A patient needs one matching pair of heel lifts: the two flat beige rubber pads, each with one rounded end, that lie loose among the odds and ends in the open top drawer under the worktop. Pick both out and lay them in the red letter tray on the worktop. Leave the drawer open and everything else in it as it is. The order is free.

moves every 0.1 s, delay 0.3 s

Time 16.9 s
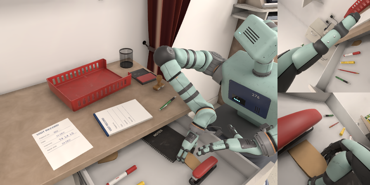C535 R554682388499600499425498434055t512501604i518567605m503570605e530594447 L563630344459591501591541499081t604484534i520391593m503383595e671593316

R500481501
R501473502
R501468502
R501471501e505479511
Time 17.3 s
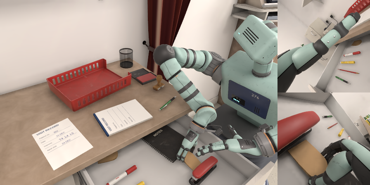C535 R554679388498600499425498434052t513503604i518569605m503568605e531592448 L563630344459591501591541499081t604484534i520391593m503383595e671593316

R500478501
R500488501
R500496501
hold
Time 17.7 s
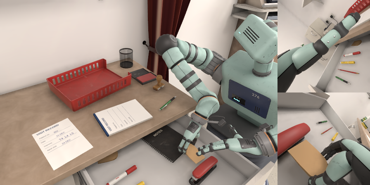C535 R554667388498600498425497434052t513503604i518569605m503568605e533583453 L563630344459591501591541499081t604484534i520391593m503383595e671592316

hold
R498490504
R496480507
R492470511
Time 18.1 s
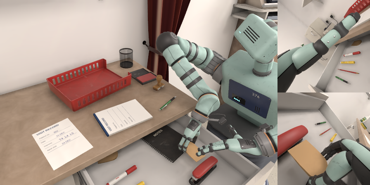C535 R554666388498600498425498434052t513504604i518569605m503568605e533581454 L563630344459591501591541499081t604484534i520391593m503383595e671592316

R488463516
R484458520
R481457523500501500500 L499499502
R478458526500504500500 L495503504
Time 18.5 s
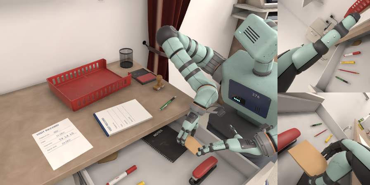C535 R551656392498600498425497434052t513504604i518569605m503568605e533577461 L563630344459591501591541499081t604484534i520391593m503383595e671592316

R475461529500507500500 L491509507
R472465532501510500500 L486514509
R471469534501511500500 L481518512500501499500
R469474536501512500500e502511538 L477522514500502499500
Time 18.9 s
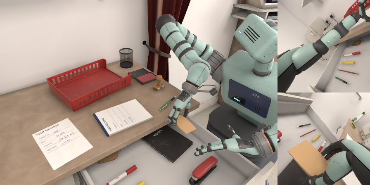C535 R542638402498600498423497436052t513504604i518569605m503568605e534571481 L561632345459591501591541498081t604484534i520391593m503383595e669592316

R467478538501514501500e501515535 L475525515499502499500
R466482539500515501500e501518532 L473526516499502499500
R465486540500515500500e502519530 L472525517499502500500
R465491541501515500500t500506500 L472525517500502500500
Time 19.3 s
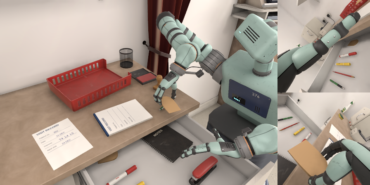C535 R529626416498600498413498450052t513504604i518569605m503568605e536573501 L552641350460592502592540497081t604484534i520391593m503383595e658595314

R465494541501516501500 L472526517500503499500
R465496541501516501500 L472526517499503499500
R464498541501516501500 L472526517499502499500
R464499541501516501500 L472525517500502499500
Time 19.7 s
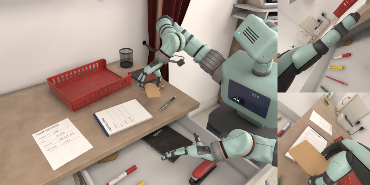C535 R513621434498600498405498470052t512504604i518569605m503568605e538581515 L539653357462592502592538493081t604484534i520391593m503383595e641603315

R465500541501516500500 L472524517500502500500
R465500541501515500500 L472524518500502500500
R464500540501515501500 L471523518499502500500e468517522
R465504540501514501500 L472522517499502500500
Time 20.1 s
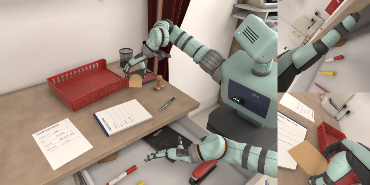C535 R495621453498600499400498496052t512504604i518569605m503568605e541590527 L525666366464593503593536489081t604484534i520391593m503383595e622614321

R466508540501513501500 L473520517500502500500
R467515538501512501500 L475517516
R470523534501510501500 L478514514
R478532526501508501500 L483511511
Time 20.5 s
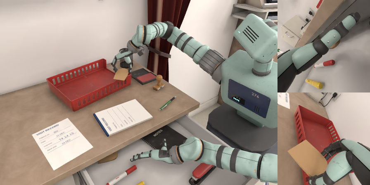C535 R481622469498600499401499514052t512504604i518569605m503568605e542593530 L513676373465594504593535486081t604484534i520391593m503383595e612619328

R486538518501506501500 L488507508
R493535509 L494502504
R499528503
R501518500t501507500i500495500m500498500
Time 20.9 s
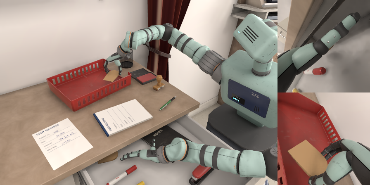C535 R470634482499600500404499527052t512504604i518569605m503568605e543596532 L504683379466594504593535486081t604484534i520391593m503383595e603625338

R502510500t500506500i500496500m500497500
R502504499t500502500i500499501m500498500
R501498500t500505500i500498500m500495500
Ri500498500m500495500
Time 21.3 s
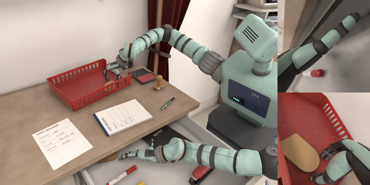C535 R468646483498600500404498528042t513511604i518563605m503566605e543598533 L503683379465594504593535486081t604484534i520391593m503383595e601626340

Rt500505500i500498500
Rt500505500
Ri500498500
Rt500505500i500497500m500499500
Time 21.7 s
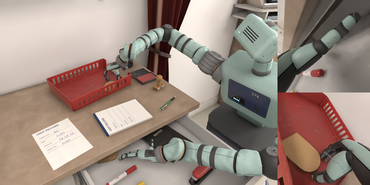C535 R468646483498600500404498528036t513513604i518561605m503562605e543597533 L503683379465594504593535486081t604484534i520391593m503383595e601626340

Rt500501500i500501500m500502500 L496500504
Rt500492501i500510501m500510501 L489503509
R501498500t500484500i500518500m500516500 L481505515
Rt500483500i500516500m500515500 L475508520
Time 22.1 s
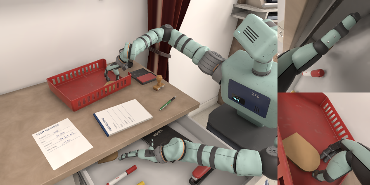C535 R468646483498600500404498528029t513518604i518559605m503560605e543597533 L502683379465594504593535486081t604484534i520391593m503383595e601626340

R502498500t500485499 L477508518
Rt500490499 L484508513
Rt500495499m500501500 L492508508
Rt500501500 L499509503
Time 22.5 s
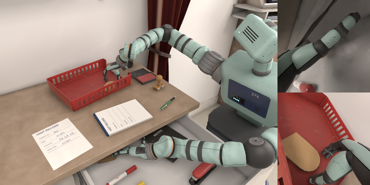C535 R468646483498600501404498528063t513502605i518577606m503577605e543598533 L492687387466594504593535486081t604484534i520391593m503383595e593629354

Rt500503501 L507506502499500500500
L515502503499500499500i501500500
Rt500502500 L522500504499500497500i501500499m501502502
L526499505498501497500i502500499m501505504e506494483
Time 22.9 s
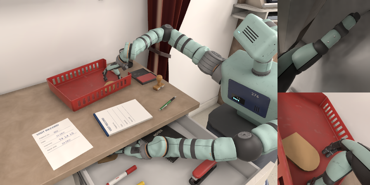C535 R468646483498600500404498528068t513498604i518578606m503578605e543597533 L489691389465594504593535486081t604484534i520389591m503382595e591631359

L527498506498501497500i502499499m502507506
L528498506498500496500m502509507
L528498506498500496500i502499499m501511508
L527498506498500496500m501512507
